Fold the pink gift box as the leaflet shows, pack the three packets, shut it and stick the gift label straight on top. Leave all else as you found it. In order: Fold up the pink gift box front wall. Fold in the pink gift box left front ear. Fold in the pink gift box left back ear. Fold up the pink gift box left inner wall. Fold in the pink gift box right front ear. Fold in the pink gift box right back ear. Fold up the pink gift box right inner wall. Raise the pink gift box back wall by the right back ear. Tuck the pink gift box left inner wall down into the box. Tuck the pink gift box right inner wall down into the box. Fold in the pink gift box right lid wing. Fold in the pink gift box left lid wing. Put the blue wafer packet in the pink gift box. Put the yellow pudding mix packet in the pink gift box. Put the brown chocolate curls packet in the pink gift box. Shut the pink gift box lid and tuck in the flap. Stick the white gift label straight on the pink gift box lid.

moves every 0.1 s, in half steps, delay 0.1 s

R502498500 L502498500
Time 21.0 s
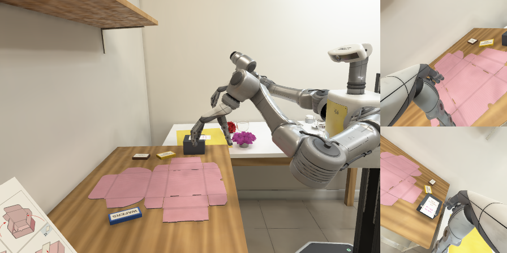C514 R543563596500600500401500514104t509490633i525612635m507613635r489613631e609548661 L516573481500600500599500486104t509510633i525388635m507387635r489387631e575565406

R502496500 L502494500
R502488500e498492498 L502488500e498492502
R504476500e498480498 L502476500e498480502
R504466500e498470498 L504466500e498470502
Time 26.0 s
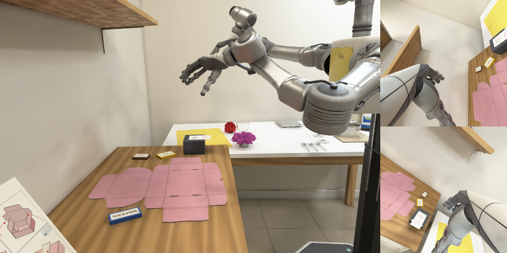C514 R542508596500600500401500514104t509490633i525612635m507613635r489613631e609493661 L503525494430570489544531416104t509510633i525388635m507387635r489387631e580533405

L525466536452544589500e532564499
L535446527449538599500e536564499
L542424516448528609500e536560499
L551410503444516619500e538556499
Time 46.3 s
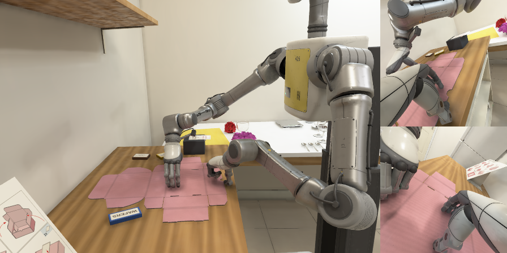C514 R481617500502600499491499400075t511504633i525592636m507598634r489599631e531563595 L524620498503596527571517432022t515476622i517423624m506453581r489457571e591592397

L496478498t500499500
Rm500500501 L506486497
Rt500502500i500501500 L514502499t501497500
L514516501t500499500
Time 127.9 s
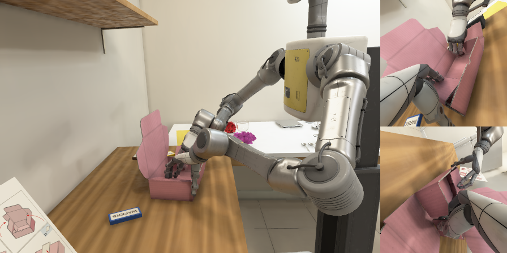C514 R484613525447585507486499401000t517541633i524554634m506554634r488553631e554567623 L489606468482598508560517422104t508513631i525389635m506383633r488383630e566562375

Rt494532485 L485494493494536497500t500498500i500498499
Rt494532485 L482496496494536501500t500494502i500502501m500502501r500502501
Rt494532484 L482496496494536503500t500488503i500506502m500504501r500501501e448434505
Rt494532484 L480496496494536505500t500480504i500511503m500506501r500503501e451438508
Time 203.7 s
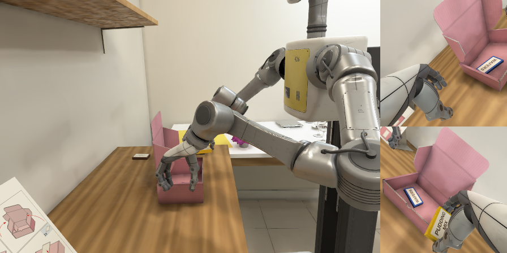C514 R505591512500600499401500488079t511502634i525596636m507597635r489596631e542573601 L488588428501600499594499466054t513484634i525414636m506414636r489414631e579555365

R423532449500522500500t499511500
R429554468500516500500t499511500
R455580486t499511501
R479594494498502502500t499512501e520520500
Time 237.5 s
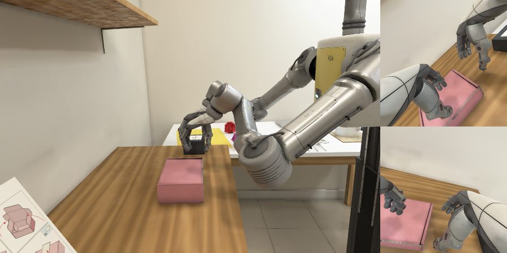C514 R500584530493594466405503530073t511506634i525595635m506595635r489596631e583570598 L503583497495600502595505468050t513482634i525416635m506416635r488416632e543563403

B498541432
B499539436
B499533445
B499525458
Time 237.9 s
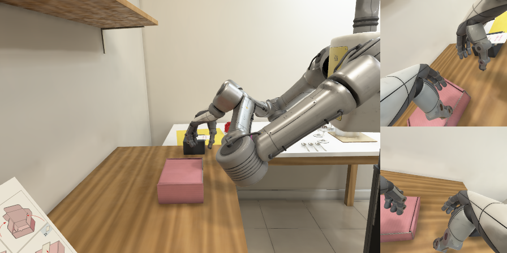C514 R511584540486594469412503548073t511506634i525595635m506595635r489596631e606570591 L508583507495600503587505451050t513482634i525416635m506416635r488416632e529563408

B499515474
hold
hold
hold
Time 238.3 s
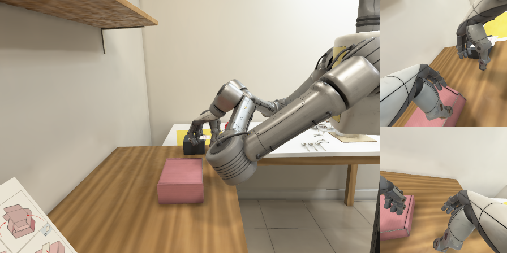C514 R515584543484594470416503553073t511506634i525595635m506595635r489596631e616570587 L510583510496600503584505445050t513482634i525416635m506416635r488416632e524563411

hold
hold
R509496515509496509500t500502500i500499500m500499500r500499500
R516496539516492521500t500504500i500498500r500496500
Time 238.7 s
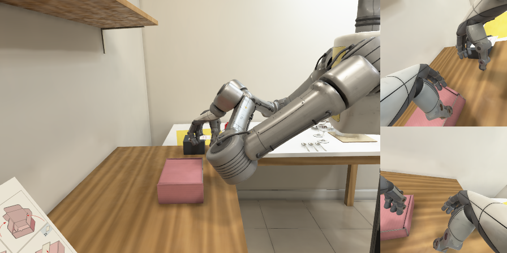C514 R515584544484594470415502553073t511506634i525595635m506595635r489596631e616570587 L510583511496600503584505445050t513482634i525416635m506416635r488416632e524563411

R521496550518490526500t500508500i500496500m500498500r500495500
R521498550520490524500t500503500i500497500m500497500r500498500
R520498548520490524500t501504500i500495500m500495500r500496500
R518496547520490526500t501504500i500495500m500495500r500495500
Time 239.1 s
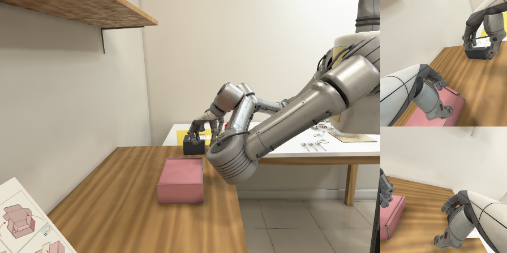C514 R518583555469593482413480546064t512512634i525592635m506593635r489592631e629570592 L510583511496600503584505445050t513482634i525416635m506416635r488416632e524563411

R518496549518490526500i500495500m500495500
R518498549518490524500t501504500i500495500m500495500r500495500
R520498548520490524500t501504500i500495500m500495500r500495500e566498502
R520500548520490526500i500495500m500495500r500495500e566502496
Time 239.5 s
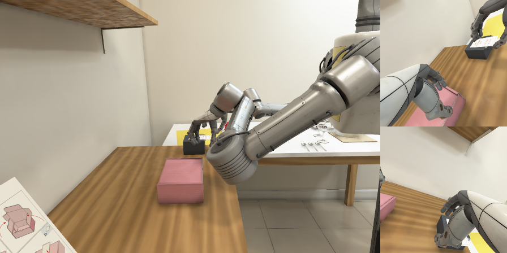C514 R521583566454588491416459535054t513516634i525585635m506586635r489586631e644570594 L510583511496600503584505445050t513482634i525416635m506416635r488416632e524563411

R518500549520490526500t500503500i500495500m500495500r500495500
R518500549518490524500t501503500i500495500m500495500r500495500
R518498549518490524500t500503500i500495500m500495500r500495500
R519498551520492526500t501505500i500495500m500495500r500495500
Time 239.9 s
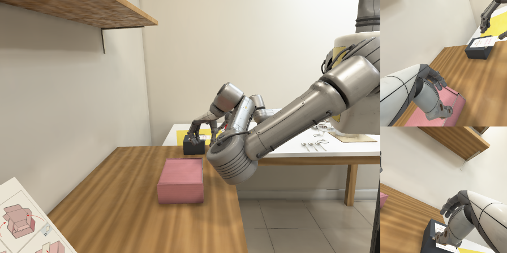C514 R524582576440580498422442523045t513519634i525580635m506581635r489580631e658571592 L510583511496600503584505445050t513482634i525416635m506416635r488416632e524563411

R519500551520492526500t500503500i500495500m500495500r500495500
R516502547518490524500t500503500i500496500m500495500r500496500
R513502533514494517500t500503500
R508500517507498509500t500503500
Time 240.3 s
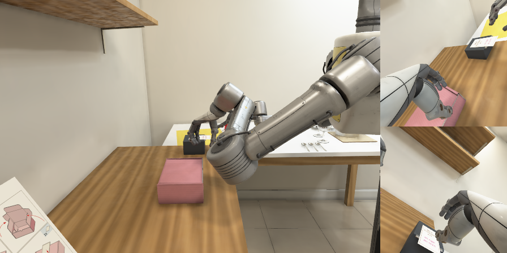C514 R527582588426567504434426506034t514524634i525573635m506574635r489574631e667577584 L510583511496600503584505445050t513482634i525416635m506416635r488416632e524563411

R503498506t501504500
R502498502500500502500t500501500
Rt500503500i500497500m500498500
Rt500500501i501500500m501500500
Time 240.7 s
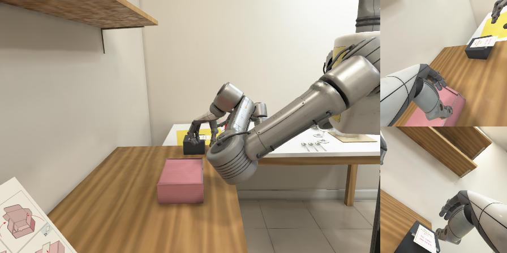C514 R528582590424564505436423504030t515527634i525573635m506573635r489573631e668580582 L510583511496600503584505445050t513482634i525416635m506416635r488416632e524563411

R500502498t500500501i501500500
R494522499t500501500i500501500m500501500
R490544501
R488556501
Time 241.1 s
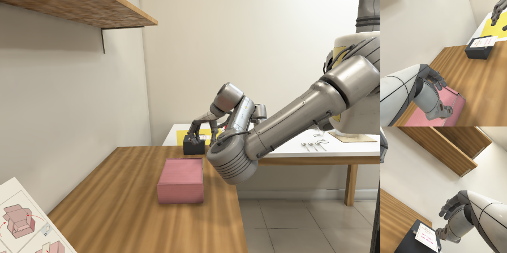C514 R527585590424564505436423505029t515528634i525572635m507573635r489573631e668581580 L510583511496600503584505445050t513482634i525416635m506416635r488416632e524563411

R486556501
R484554503
R480546504500502500500
R474528502
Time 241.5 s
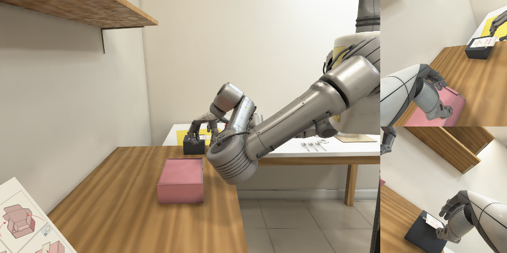C514 R524598591424564505436423504028t515529634i525572635m506573635r489573631e663588573 L510583511496600503584505445050t513482634i525416635m506416635r488416632e524563411

R472512501t500501500i500499500m500498500r500499500
R482500500t500502500m500499500r500497500
Rt500507498i500497499m500498499r500495500
R502494498t500502500i500498500m500498500r500498500
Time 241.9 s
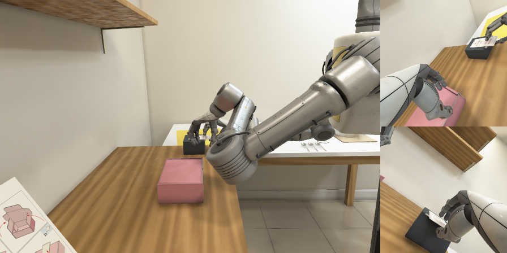C514 R519601592424564506436423505026t515529634i525572635m506572635r489572631e658591570 L510583511496600503584505445050t513482634i525416635m506416635r488416632e524563411

Rt500503500i500496500m500496500r500496500
R502494498r500496500
R502494498t500502500i500496500m500495500r500495500
Rt500503500i500496500m500495500r500495500
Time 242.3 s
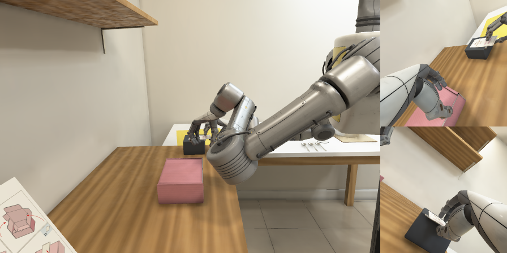C514 R519600592424564506436423505018t516533634i525568635m506568635r489567631e658590571 L510583511496600503584505445050t513482634i525416635m506416635r488416632e524563411

R502496496i500496500r500495500
R502494496t500503500i500496500m500495500r500495500
Rt500503500i500496500m500495500r500495500
Ri500496500m500495500r500495500
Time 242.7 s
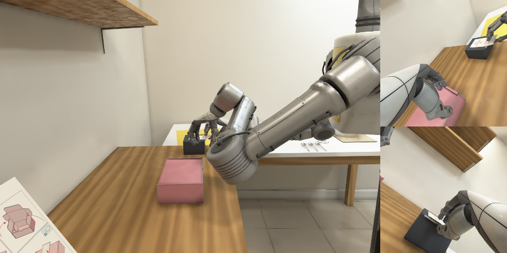C514 R519599592424564506436423505010t516536634i525563635m506562635r489561631e658590571 L510583511496600503584505445050t513482634i525416635m506416635r488416632e524563411

Rt500503501i500495500m500495500r500495500
Rt500503501i500495500m500495500
Rt501504500i500495500
Rt501506500m500499500
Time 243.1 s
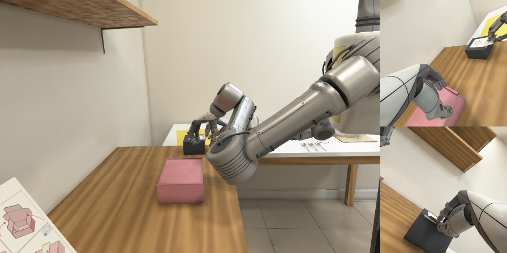C514 R519599592424564506436423505001t517539635i525557636m506556636r489555631e658590571 L510583511496600503584505445050t513482634i525416635m506416635r488416632e524563411

Rt501506498i499498499m500498499r500498500
R502494498t501512496i499495498m500496498r500496500
R504478498t502517493i498491495m500494496r500497499
R510456497t502517493i498491496r500496498
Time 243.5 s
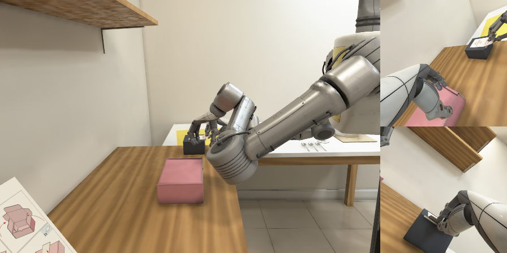C514 R519599592424564506436423505000t517541634i525556635m507556636r489554632e658590572 L510583511496600503584505445050t513482634i525416635m506416635r488416632e524563411

R522436496t501517494i498490496m499493497
R530422495t501514495
R538412495500500496500t501514495
R544408494499500490500t501514495
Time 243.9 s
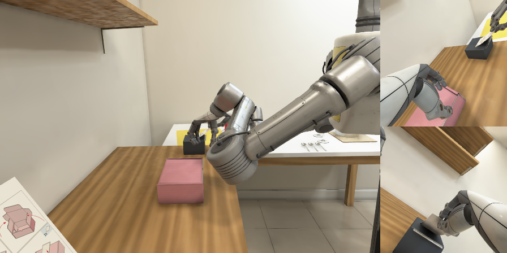C514 R524585591424565506436424505000t517544634i525555635m506556636r489551630e663583579 L510583511496600503584505445050t513482634i525416635m506416635r488416632e524563411

R552410493498500482500t501515495e545366600
R556420493498498476500t501515494m500493496e541346597
R541442492500498482500t501515494e526378566
R523466492499500490500t500514494e511430533
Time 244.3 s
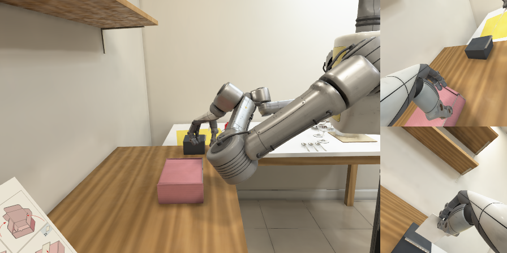C514 R533570591432573505427432506000t517544634i525555635m506556636r489551630e672558598 L510583511496600503584505445050t513482634i525416635m506416635r488416632e524563411

R510484495499500494500t500514495e501468514
Rt500514495e499488506
R502498498t500515495
Rt500515495
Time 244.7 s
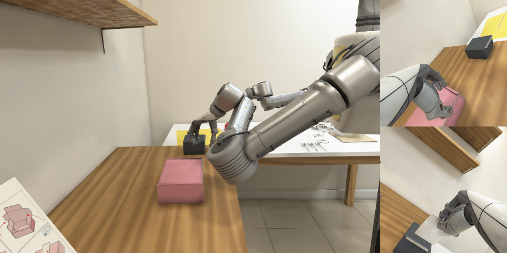C514 R537565590436577505423436506000t517543634i525555635m507555635r489551630e674548602 L510583511496600503584505445050t513482634i525416635m506416635r488416632e524563411

Rt500515495
Rt500515495
R490498475500500502500t500515495 L495498484500506500500t500499500i500501500m500501500
R468500437t500514495 L480498462500516500500
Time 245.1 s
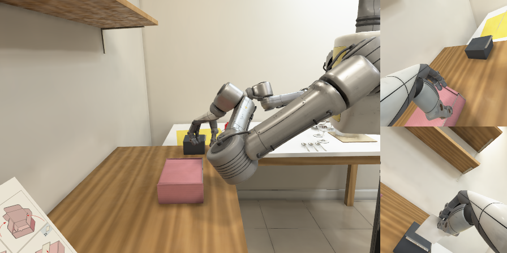C514 R537566590436577505423436506000t517543634i525555635m507555635r489551630e674548602 L510583511496600503583505445050t513482634i525416635m506416635r488416632e524563411

R451500406502500502500t500514494 L469498445500522500500t500498500i500503500m500502500r501502500
R445498397502498502500t500514494e413552492 L464500437500526498500t500494499
R447498398500498504500t500514494e410552486 L466500437498526498500t500499500i500501500
R449498400t500514495e407556476 L469498441498526498500t500497500i500501500r500501500
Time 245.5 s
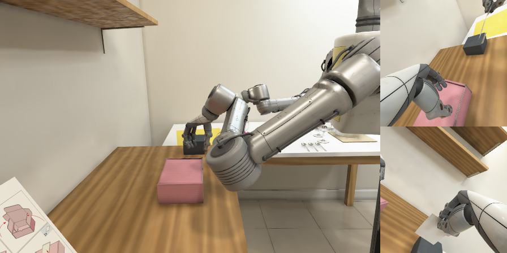C514 R528566574435576505424435505000t517543634i525555635m507555635r489551630e661558600 L505583501496600503575505434046t514480634i525418635m506418635r489418632e522560397

R451498400500498502500t500515495e403558467 L469498443500526500500t500491499i499506500m500503500r500502500
R449498400500498502500t500515495i498492497e402554459 L469498441500526500500t500499500i500502500
R447500398500498502500t500515495e401552453 L466500439500524498500t500493499i500505500m500503500r500503500
R449500398500498502500t500514495e403546446 L466498439498524498500t499503500i501500500
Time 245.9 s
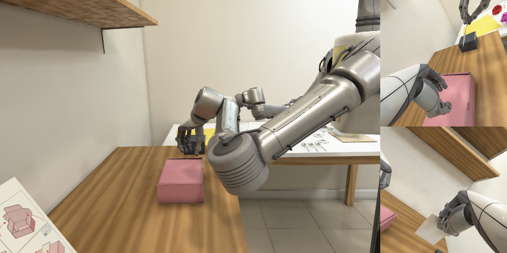C514 R515566551433574505426433505000t517543634i525555635m507555635r489551630e641570593 L497583487497600502559503419037t515474634i524422635m506421635r489420632e522554381

R449500398500498504500t500514495e406542440 L467498441498526498500m500499500r500502500
R449498400t500514495e410536436 L467498443500526500500t499503501i500500501m500501500
R449500402498498502500t500514494e412532432 L467498441500524500500t500500501i500502500m500503500r500502500
R449500402498498502500t500514494e417526429 L469498441498524498500t500493499i499504499m500502499
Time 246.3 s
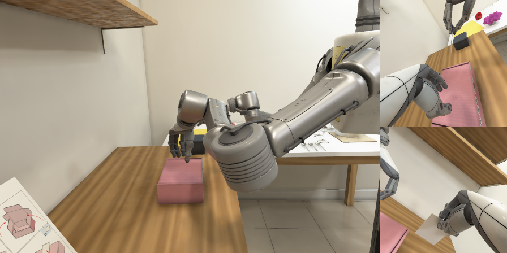C514 R503566529432573504427432504000t517543634i525555635m507555635r489551630e621579580 L489584475498600502542502409038t514476634i525423636m506422635r489422632e523545367

R449500402500498504500t500514495e421520427 L469498443498526498500t500499500i500502499m500501500
R449498402500498504500t500514495e425514422 L467498443498526498500t500498500i500501500r500502500
R451500402t500514495e429510422 L471500446498524500500t500493499i500504500m500502500r500503500
R451500402500498502500t500514495e433504422 L476498456500520500500t500500501i500500501m500501500r500502500
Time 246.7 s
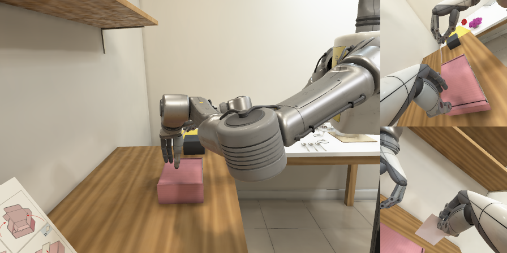C514 R492567508430572503428430503000t517543634i525555635m507555635r489551630e604584564 L482584462500600501525501403033t515473634i525426635m506423635r489424631e525535358

R459498419t500514495e446500435 L483498467500516500500t500501500
R475498448500498502500t499514495e468498457 L488496477498510500500i500499500m500502500
R490498479t499514495e486500481 L497496488498506500500t500501500
R500498496t499514495e493500495 L502496498
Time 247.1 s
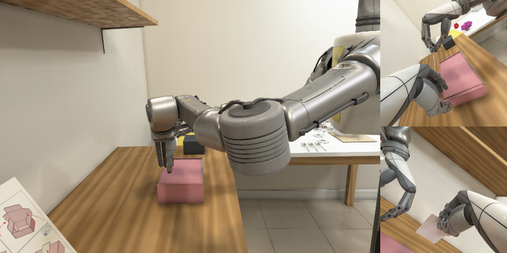C514 R484567493430571503429430502000t517543634i525555635m507555635r489551630e593584550 L478584455500600500514501401030t515472634i525426636m506425635r489426631e525531355

Rt499514495e498500500
Rt499514495
Rt499514495
Rt499514495
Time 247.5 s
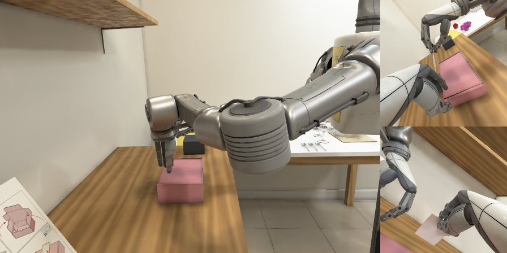C514 R484567492430571503429430502000t517543634i525555635m507555635r489551630e593585549 L478584455500600500514500401030t515472634i525427635m506427635r489426631e525530355

Rt499514495
R505498506t499514495 L505498506
R505498508t499514495
Rt499514495
Rt499514495
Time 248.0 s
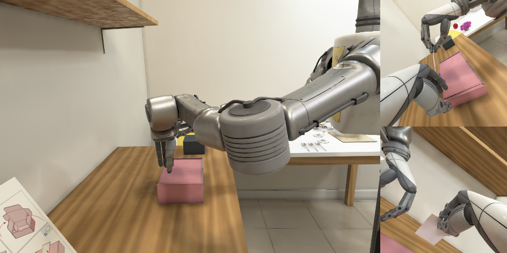C514 R484567493430571503429430502000t517543634i525555635m507555635r489551630e593585550 L478584456500600500514500401030t515472634i525427635m506427635r489426631e525531355

Rt499514495
R502500500t499514495 L502498502
R502526504t499514495 L503500512
R505562508t499514495e530520499 L504504526
R513574507t499514495e538524501 L505508534
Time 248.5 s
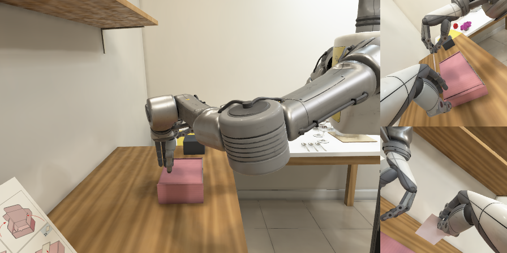C514 R484569493430571503429430502000t517543634i525555635m507555635r489551630e594585550 L478584456500600500514500401030t515472634i525427635m506427635r489426631e525531356

R520562504t499514495e538522499 L505510536
R528552501t499514495e538522497 L505508530
R534548499t499515494e540520498 L506506524
R536544499t502518494m499495498e540520498 L505504516
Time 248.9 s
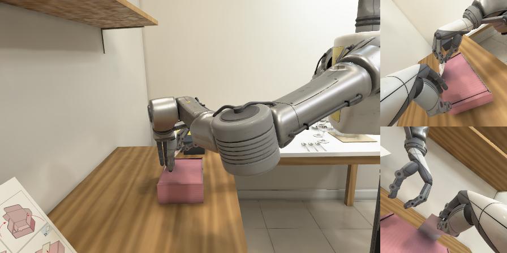C514 R487583494430571503429430502000t517542634i525555635m507555635r489551630e603591550 L479586463500600500514500401030t515472634i525427635m506427635r489426631e523534361

R538540499t502518494e540518500 L503502512
R538538499t502517494e536516501 L503500510
R534532499t501516494i498492496m500494497e532512501 L503500510
R520518500t501516494e520508500
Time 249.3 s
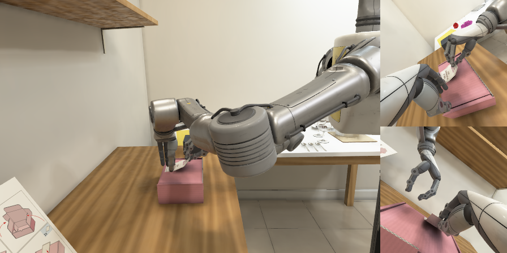C514 R495592493430571503429430502000t517543634i525555635m506556636r489551630e612595550 L479587466500600500514500401030t515472634i525427635m506427635r489426631e522535363

R508506501t501516494e506502499 L502498504
R504500502t501515494e498500502
Rt501515494e498498502
Rt501515494
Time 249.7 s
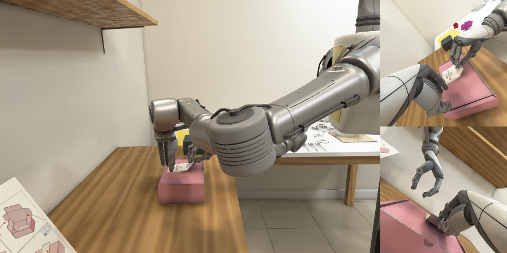C514 R497595493430571503429430502000t517543634i525555635m507556635r489551630e614596550 L479588467500600500514500401030t515472634i525427635m506427635r489426631e522535364

Rt501515494
Rt501515494 L504498504t500499500r500501500
Rt501515494 L503504532t500498499
Rt501515494 L502510570t501492498i500503499m500501500r500503500
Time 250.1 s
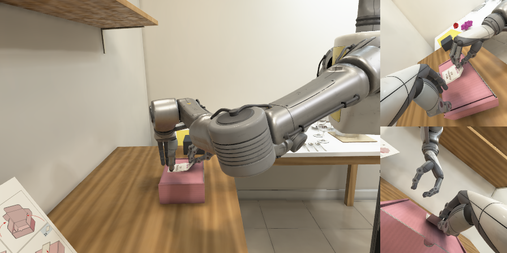C514 R497595493430571503429430502000t517543634i525555635m507555635r489551630e614596550 L479588467500600500514500401029t515472634i525427635m506427635r489426631e522535364

Rt501515494 L502516592t500498500i500502500
Rt501515494i498492497 L503516596t500497500
Rt501515495 L504518586t501489497i499506499m500503499
Rt501515495m499493497 L505524574t500501500i500501500m500501500
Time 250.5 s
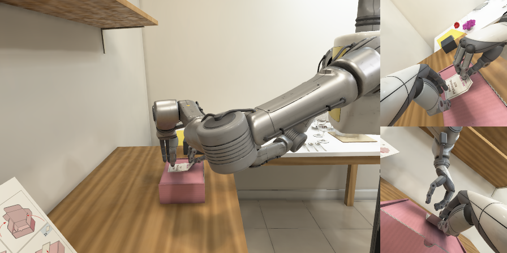C514 R497595494430571503429430502000t517543634i525555635m507555635r489551630e614596550 L479591486500600500514500401023t516467634i525429635m506427635r489429631e517540379

Rt501515495 L504530546t500497499i500502499
R502498500t501515494 L504534520t500494499i500504499m500502500
Rt501516494 L502530504t500494499i500503500m500502500
Rt501516494 L504520498t499503501i500498501m500499501r500498500
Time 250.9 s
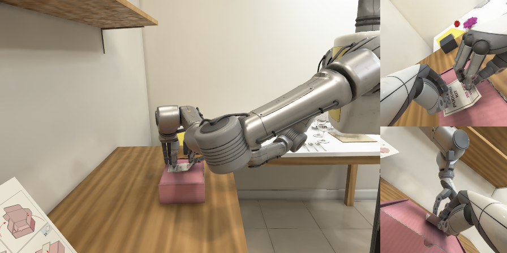C514 R497595494430571503429430502000t517543634i525555635m507555636r489551630e614596550 L479598494500600500514500401013t517460632i524434634m506430634r489429631e516545389

Rt501515494 L504508500t498513502i500492501m500496501r500497500
Rt501515494m499493496 Lt498513502i501491501m500495501
Rt501515494 L502508500t498513502i501490502m501494501
Rt501515494 Lt498512502i501492501r500499500
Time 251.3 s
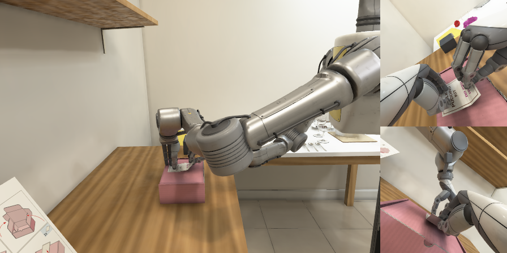C514 R497595494430571503429430502000t517543634i525555635m507555635r489551630e614596550 L479599494499600501514501401021t516466633i525429634m506429634r489426631e517546389

Rt500513495i498494497m499494497 Lt498512502i500493502m501495502
Rt500506498i499497499m500498499 Lt498511502
R500496500t500499500i500501500m500501500 Lt498511501i500496501
Rr500501500 Lt498509501m500496501
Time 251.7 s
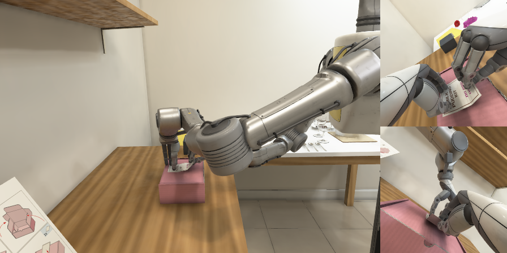C514 R497595494430571503429430502000t517543634i525555635m507555635r489551630e614596550 L479599494499600501514501401031t515473634i525425636m507426635r489425631e517546389

R500494500
Lt499505501i500498500m500497501
R500496500t500499500i500501500m500501500r500502500 Lt500495499i500503499m500501500
R500496500t499496500i500505500m500505500r500505500 Lt501487497i500508498m500504499
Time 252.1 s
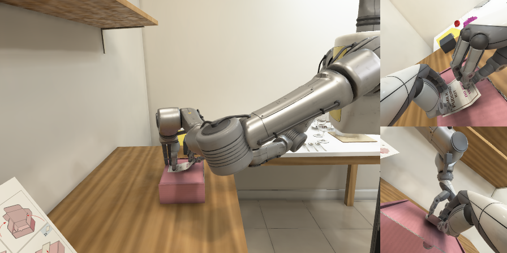C514 R497594494430571503429430502000t517541634i525556635m507556635r489552630e614595550 L479599494499600500514500401035t514475634i525424635m507425635r489425631e517546389

R500496500t498491500i500510500m500510500r500512501 Lt502480495i499512497m499506498
R512498499t498489500r500513501 Lt501481495
R528500499t498490500m500506500r500510501 Lt500491498i499504499m500503500
R540502498t499496500 Lt497515504i501490503m500495503
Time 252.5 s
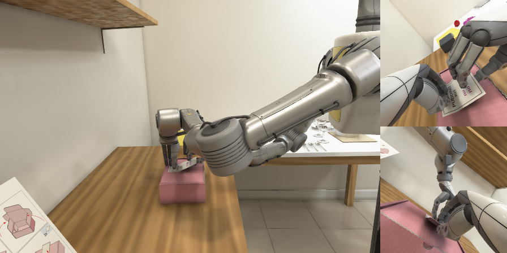C514 R498594493430571503429430502017t516532634i525565635m507565635r489564631e614596549 L479600494499600501514501401008t518457630i524436632m506431632r489425631e517546389

R542502498t500502500 Lt497517505i501487504m501493504
R542502498t501505500r500501500e529506507 Li502486504m500492504
R544502498e529506509 Lt498511502i501489502m500493503
R546500500e533506507 Lt499508501i501491501m500493502
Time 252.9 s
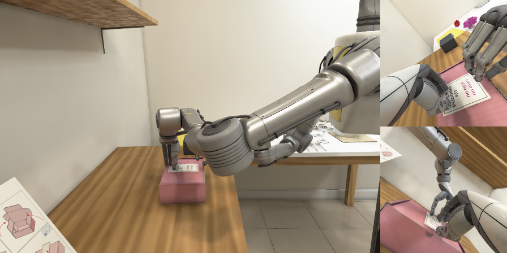C514 R507595493429571503429429502017t516533634i525566635m507567635r489567631e621597550 L479599494499600501514501401025t515469634i525427635m506428635r489425631e517546389

R546498500e535506507 Lt499508501i501492501
R532498499e522504504 Lt499507501
R514500499e508502501 Li501496501
Re500500502 Li501497501
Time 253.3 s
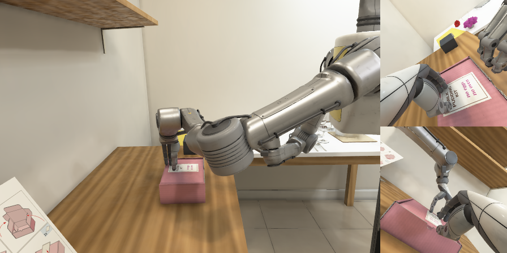C514 R515594493429571503429429502016t516534634i525566635m507567635r489567631e628599552 L479599494499600501514501401033t515473634i525422636m506425635r489425631e517546389

Li500498501
R500498502 Lm501496502
Li500499500
Li500499500
Lt500502500i500500499
Lm500497501
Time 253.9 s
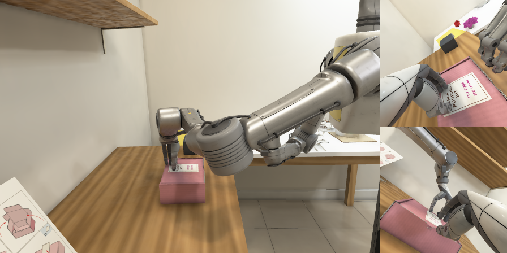C514 R515594493430571503429430502016t516534634i525566635m507567635r489567631e628599552 L479599494499600501514501401035t514475634i525423636m507425636r489425631e517546389

Li500501499
Lt500501501i500502500
Lt500500501m500498502
R501496508t500497500i500503500m500503500r500503500 L506504497500500496500t499503500i500499500m500495501r500497500
R502490524 L512490497499500490500m500495501
